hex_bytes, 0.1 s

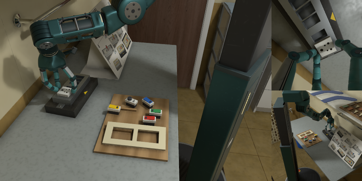R -280 488 684, 0 100 0, 28 0 -96, 36, tips 0 -9 151, 52 30 154, -8 4 153. Base. Camera 572, 1 59 81, 100 -2 0

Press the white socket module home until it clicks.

8238147CA800800800C38800800800800800800800800800800800800
